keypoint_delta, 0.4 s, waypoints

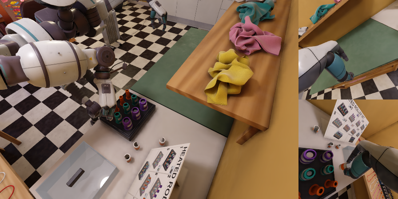R -213 554 365, -28 95 -10, 29 -2 -96, 12, tips 22 35 153, 24 78 155, 9 56 78. L 52 482 1038, 0 100 1, -87 -1 50, 34, tips 21 -21 153, 21 -95 155, 9 -54 93. Base. Camera 722, -3 78 62, 100 3 0

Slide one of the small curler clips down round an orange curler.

R502507604502498489496499512t501511497i502489497m500499501 L500500500504500497496500502t500500500i500499500m500500500 B500500500
